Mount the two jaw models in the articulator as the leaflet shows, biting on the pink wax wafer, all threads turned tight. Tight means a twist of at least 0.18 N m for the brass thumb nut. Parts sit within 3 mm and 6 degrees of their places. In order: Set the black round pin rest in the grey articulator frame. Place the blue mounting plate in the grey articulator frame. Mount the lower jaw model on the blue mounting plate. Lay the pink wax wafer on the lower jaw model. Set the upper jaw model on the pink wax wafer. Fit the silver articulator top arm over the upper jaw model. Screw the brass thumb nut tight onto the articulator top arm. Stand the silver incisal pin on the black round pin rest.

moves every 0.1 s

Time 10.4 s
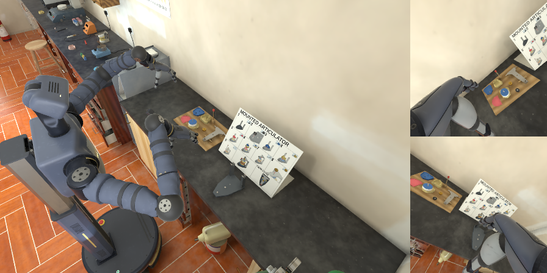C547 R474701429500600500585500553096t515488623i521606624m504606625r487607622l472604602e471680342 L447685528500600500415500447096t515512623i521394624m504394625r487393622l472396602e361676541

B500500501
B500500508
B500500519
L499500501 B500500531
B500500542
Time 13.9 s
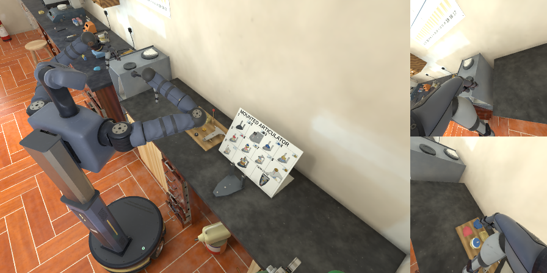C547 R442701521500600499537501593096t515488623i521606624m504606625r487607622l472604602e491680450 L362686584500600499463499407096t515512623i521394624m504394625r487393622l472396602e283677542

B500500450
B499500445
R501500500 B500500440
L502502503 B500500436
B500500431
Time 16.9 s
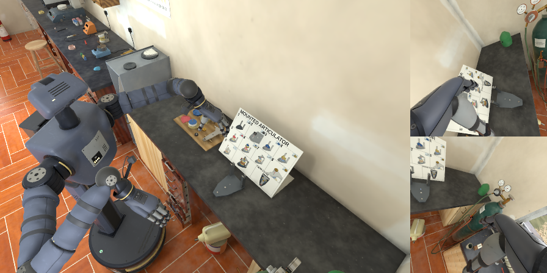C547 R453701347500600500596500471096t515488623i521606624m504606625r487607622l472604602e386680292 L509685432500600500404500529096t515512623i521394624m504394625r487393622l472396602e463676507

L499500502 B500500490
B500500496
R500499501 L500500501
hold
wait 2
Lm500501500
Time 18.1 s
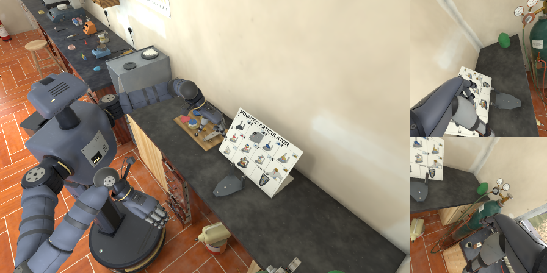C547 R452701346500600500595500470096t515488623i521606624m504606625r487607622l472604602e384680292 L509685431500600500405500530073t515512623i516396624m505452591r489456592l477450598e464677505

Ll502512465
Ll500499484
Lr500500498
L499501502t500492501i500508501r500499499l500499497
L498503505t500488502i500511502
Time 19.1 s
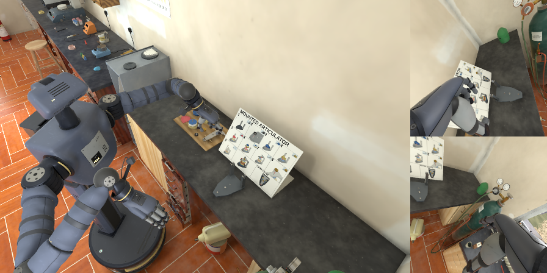C547 R452701346500600500595500470096t515488623i521606624m504606625r487607622l472604602e384680292 L506696443500600500405500532036t516489616i516420613m506457575r490460566l478461560e457684519

L489536538500503501500t500491492i500506496
L489536538i500504498m500500498r500500499l501500499
L489536539500502500500t500499499i500502499m500500499r499500500l501500500
L489536539500503500500t500498498i501505498r499500500
L489536539t501491497i502510497m500500498r500499498l500500498
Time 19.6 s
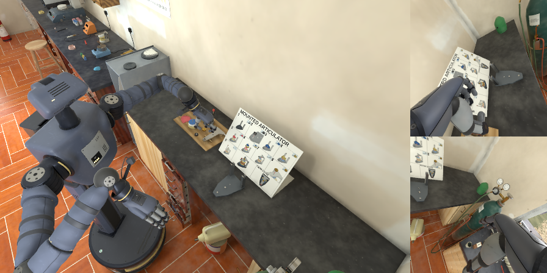C547 R452701346500600500595500470096t515488623i521606624m504606625r487607622l472604602e384680292 L500716464500600500407500537024t516481607i517428607m506457574r490460566l479461559e438689540

L490536539500502501500t500499500i500501500m500500501r501500500l500500501
L490536538500502501500t500501501i499496502r500500501l500500501
L489536538500502500500t500503501
L489536539500502500500
L490536539500502500500
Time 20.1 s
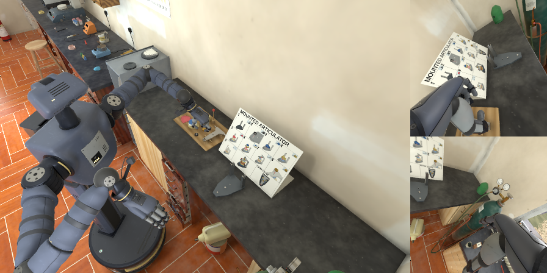C547 R452701346500600500595500470096t515488623i521606624m504606625r487607622l472604602e384680292 L495734483499600501408499540021t516479606i517428608m506457574r490460566l479461560e417683553

L490536539500502500500
L489536538500503501500
L489536538e481491505
L490535537500502500500
L491533536500502500500
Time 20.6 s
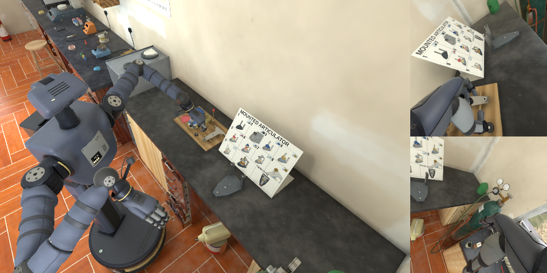C547 R452701346500600500595500470096t515488623i521606624m504606625r487607622l472604602e384679292 L490755506499600500410499545022t516479606i517428608m506457574r490460566l479461560e405677556

L491531531500502500500
L494526523
L496520514501501500500
L498515506
L500510501
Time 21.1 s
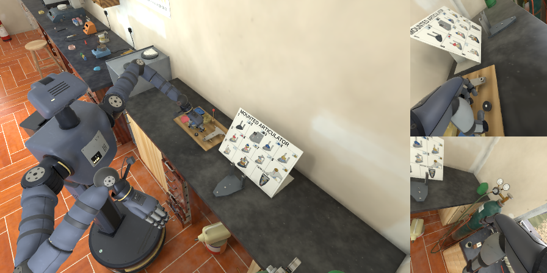C547 R452701346500600500595500470096t515488623i521606624m504606625r487607622l472604602e384680291 L487768517498600501412498547022t516479606i517428608m506457574r490460566l479461560e405677556

L500505500
L499502500
hold
L500500500
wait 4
L500500499
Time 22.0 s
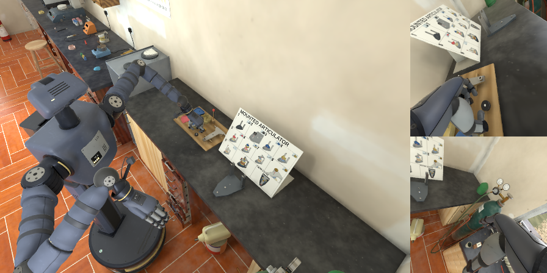C547 R452701346500600500595500470096t515488623i521606624m504606625r487607622l472604602e384680292 L487770517499600501412498547022t516479606i517428608m506457574r490460566l479461560e406677556

hold
hold
hold
L500504500
L500509500
L500515500
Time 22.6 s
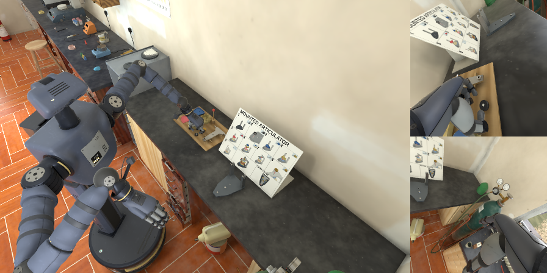C547 R452701346500600500595500470096t515488623i521606624m504606625r487607622l472604602e384680292 L487772517499600501412498547022t516479606i517428608m506457574r490460566l479461560e407678556

L500517500499500500500
L500514500
L500510500
L500506500
hold
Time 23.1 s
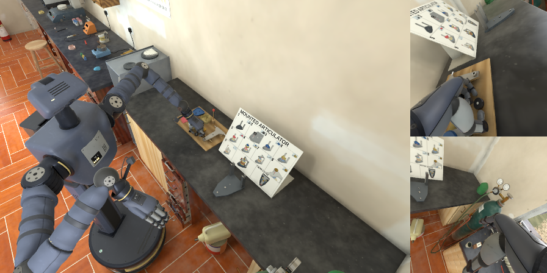C547 R452701346500600500595500470096t515488623i521606624m504606625r487607622l472604602e384680292 L487778517498600500412498547021t516479606i517428608m506457574r490460566l479461560e410681555

L500501500
hold
Li500499500
L499500500
Lt501496500i501504500
Lt501495500
Li500505500
Li500505500
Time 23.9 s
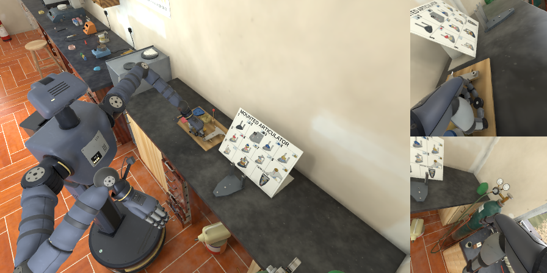C547 R452701346500600500595500470096t515488623i521606624m504606625r487607622l472604602e384680292 L487778517498600500412498547015t517474606i517433607m506457574r490460566l479461560e410681555

Lt500498500i500505500
Lt500498500i501505500
Lt499501500i500501500
Lt500499499i500502499m500500498r500500499l500500499
Lt500496498i500504498m500500497r500500497l501500497
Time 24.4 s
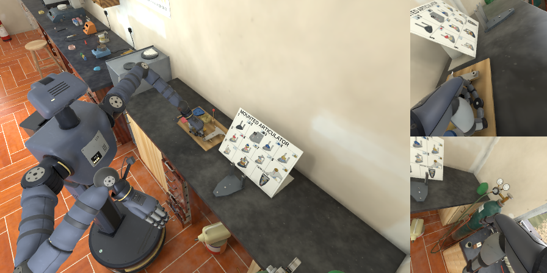C547 R452701346500600500595500470096t515488623i521606624m504606625r487607622l472604602e384680292 L487778517498600500412498547012t517474606i518436608m506457573r490460565l478461559e410681555

Li501504498m500500497
L500499500t501495499i501506498m500500497r500500497l501499497
L500495500m500500497r500500497
L501489499m500500497l500500498
L502481493t500495498m500500497r500500497l500500498
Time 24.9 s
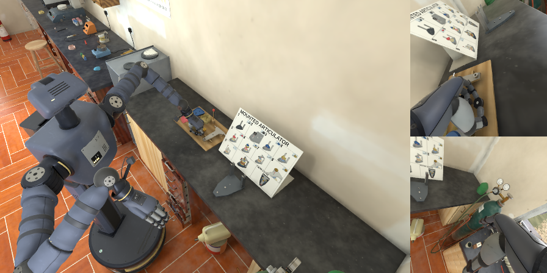C547 R452701346500600500595500470096t515488623i521606624m504606625r487607622l472604602e384680292 L487775517498600500412498547011t518472607i518436608m507457568r490460561l479460555e409680555

L504477484
L509484468m500500497r500499497l500499498
L513494456
L516499450m500500497r500499498l500499498
L516500449500499500500
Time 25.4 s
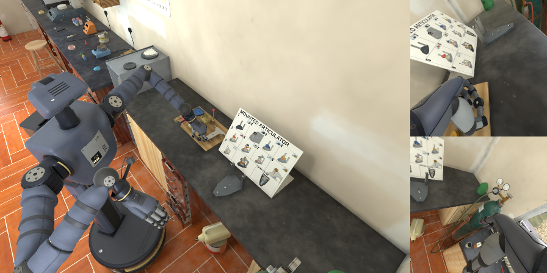C547 R452701346500600500595500470096t515488623i521606624m504606625r487607622l472604602e384680292 L493770496498600500412498547010t518471606i518436608m507457564r490459557l478459552e415684553

L515500449
L514500450m500498499r500499499l500499499
L514499450
L515500450
L515500450500499499500r500499499e533520475
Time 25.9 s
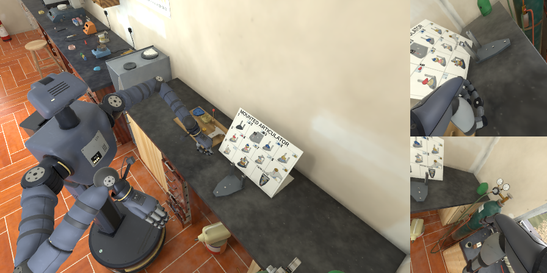C547 R452701346500600500595500470096t515488623i521606624m504606625r487607622l472604602e384680292 L501770469498600500411498546011t518471606i518436608m507455563r490458556l478458551e432698544

L515500450
L515499450
L514499450
L514500450
L515500450
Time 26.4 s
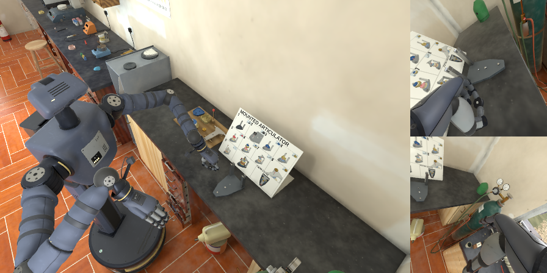C547 R452701346500600500595500470096t515488623i521606624m504606625r487607622l472604602e384680292 L507770444499600500411499545011t518471606i518436608m507455563r490457556l478458551e449708526

L514500450500499499500
L514500450e523509457
L514499453
L513499457
L509502465
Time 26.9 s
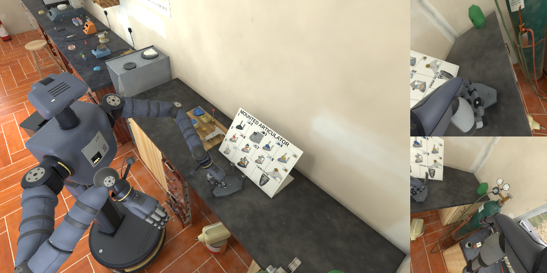C547 R452701346500600500595500470096t515488623i521606624m504606625r487607622l472604602e384680292 L515770416499600500410499544011t518471606i518436608m507455563r490457556l478458551e460713502

L507504474
L504507486499499500500
L501508495
L500507499
L500504500
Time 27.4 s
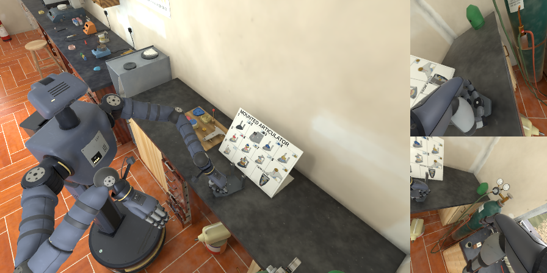C547 R452701346500600500595500470096t515488623i521606624m504606625r487607622l472604602e384680292 L517773410499600500410499544011t518471606i518436608m507455563r490457556l478458551e461715494

hold
hold
hold
L499503501500500499500
L498506501500500498500
L499506501
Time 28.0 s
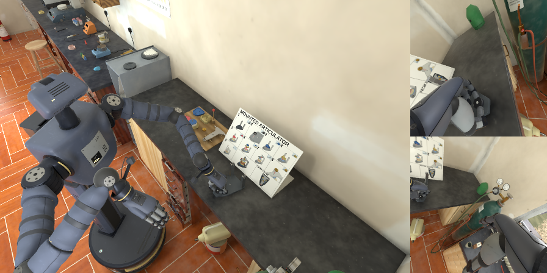C547 R452701346500600500595500470096t515488623i521606624m504606625r487607622l472604602e384680292 L516775411500600500410500544011t518471606i518436608m507455563r490457556l478458551e461716495

L500504500
L500503500t499497499i501507497
L499502500
L500502500
L500502500
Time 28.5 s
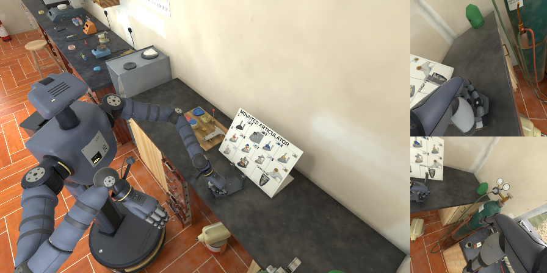C547 R452701346500600500595500470096t515488623i521606624m504606625r487607622l472604602e384680292 L517776411501600500410501544011t518472607i518436608m507455563r490457556l478458551e460717495

L500502500
L500502500
L500502500
hold
hold
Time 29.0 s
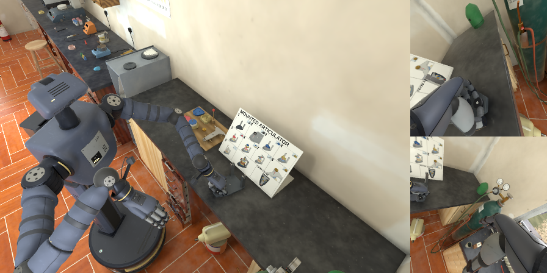C547 R452701346500600500595500470096t515488623i521606624m504606625r487607622l472604602e384680292 L517777411501600500410501544011t518472607i518436608m507455563r490457556l478458551e460718495

L500501500i501505498
Lt500499499i500502499
Lt500501500i500499500
Lt500503500i500498500
Lt500504501i500497500
Lt499505501i499496500
Lt499507501i499492500m500501505r500500503l501502503
Lt499507501i499492500m500502507r500501503l501503504
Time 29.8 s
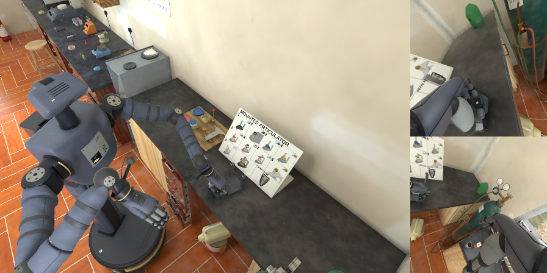C547 R452701346500600500595500470096t515488623i521606624m504606625r487607622l472604602e384680292 L517777411501600500410501544019t517477607i517430608m507455564r490457556l478458552e460718494

Lt499506499m500502507r500502507l500501503
Li500499500m500500506r500501504l500500502
L499499500t500501499m500500505r500501506l501501505
L500494500t500497499i500503499m500500502l501501504
L500488501t500494499i500505498m500500498r499500500l501500500
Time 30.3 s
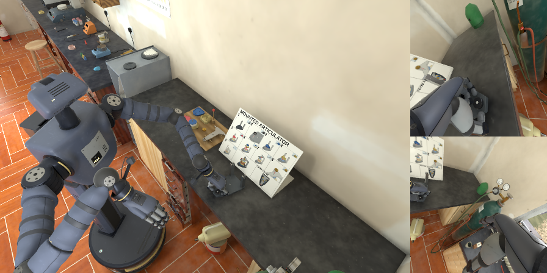C547 R452701346500600500595500470096t515488623i521606624m504606625r487607622l472604602e384680292 L516777411501600500410501544024t516481606i517427607m507457574r490460565l479461558e460717495

L499478507500502500500t501494499i501505498m500500497r500500497e502487511
L497473517500503500500t501500501i500499501m500500502r500500501l500500502e500483522
L494479533500503500500t500502501i500499501m500500502l500500502e493485535
L490490547500504501500i499497502m500500502l500500502e485489545
L490496554500505501500e480488549
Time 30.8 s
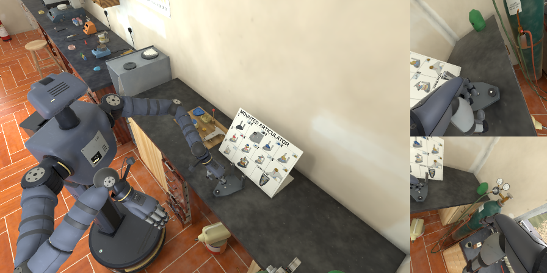C547 R452701346500600500595500470096t515488623i521606624m504606625r487607622l472604602e384680291 L514767424501600500412501548021t517479606i517429607m507457574r490460566l479461559e458710509

L490497554500504500500i500499500e477487547
L490497553500504500500e475485544
L489497553500504501500
L489497553500504501500
L490496553500504500500
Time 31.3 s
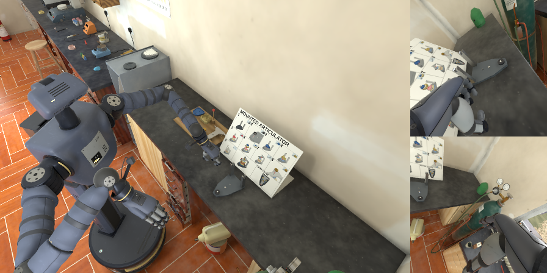C547 R452701346500600500595500470096t515488623i521606624m504606625r487607622l472604602e384680292 L509765453501600500416501555022t516479606i517428607m507457574r490460566l479461559e444702533

L490497554500504500500
L490497554500504501500
L490497553500504501500
L490496553500504500500
L490496553500504500500
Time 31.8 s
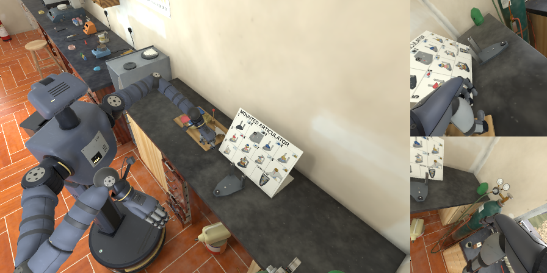C547 R452701346500600500595500470096t515488623i521606624m504606625r487607622l472604602e384680292 L504763482501600500421501561022t516479606i517428607m507457574r490460566l479461559e427692548

L489497554500504501500
L489497554500505501500
L490497553500505500500
L490497553500504500500
L490497553500504500500
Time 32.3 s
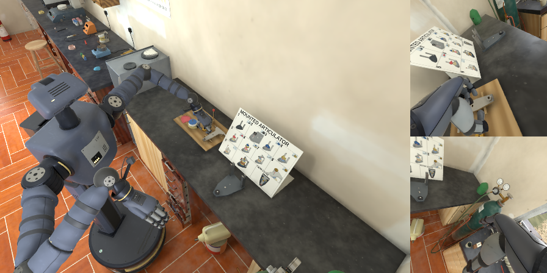C547 R452701346500600500595500470096t515488623i521606624m504606625r487607622l472604602e384680292 L498761512501600499426501567022t516479606i517428607m507457574r490460566l479461559e413683554

L489497553500505500500
L489497553500505500500
L490496553500504500500
L490497553501504501500
L490497553501504501500
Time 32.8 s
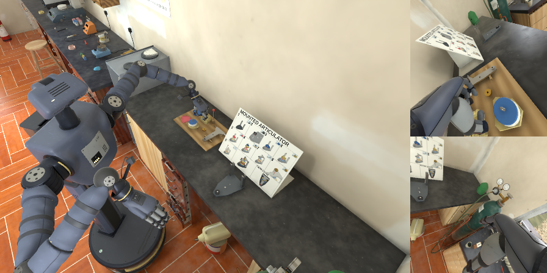C547 R452701346500600500595500470096t515488623i521606624m504606625r487607622l472604602e384680292 L493760541500600500431500573022t516479606i517428607m507457574r490460566l479461559e407679556

L490497553500504500500
L490497551500504500500
L491498548501504500500
L492501539501504500500
L494505529500503501500
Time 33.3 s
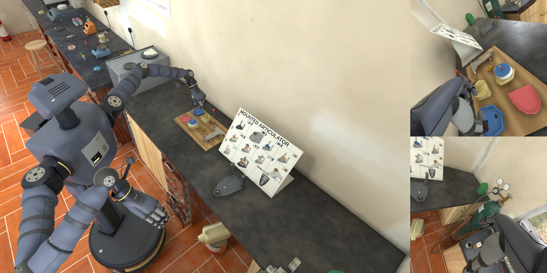C547 R452701346500600500595500470096t515488623i521606624m504606625r487607622l472604602e384680292 L488758567501600500437501577022t516479606i517428607m507457574r490460566l479461559e411682555

L497508517500502501500
L499509507
L499507502
L500504500
hold
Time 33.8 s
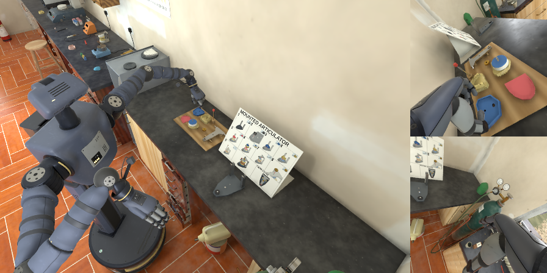C547 R452701346500600500595500470096t515488623i521606624m504606625r487607622l472604602e384680292 L487762572500600500438500579022t516479606i517428607m507457574r490460566l479461559e415685553

hold
hold
Lt500500501i500499502m500500501
Lt501505509i500492511m499499511
Lt502514516i501479517m498488533
Lt498526515i505470512m499458546
